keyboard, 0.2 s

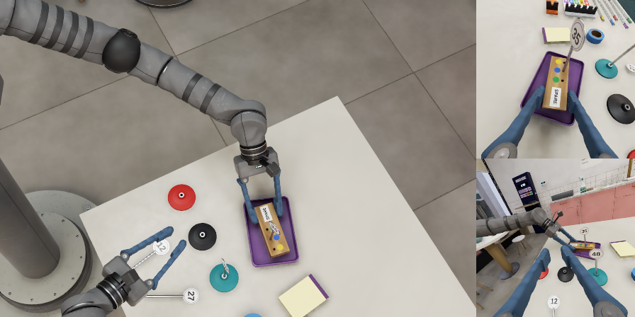R -69 1461 438, 68 22 70, 70 9 -70, 24. L 147 1621 560, 22 74 -64, -95 0 -32, 47. Camera 1649, 4 92 40, 100 -5 0

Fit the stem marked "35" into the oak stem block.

L> x10
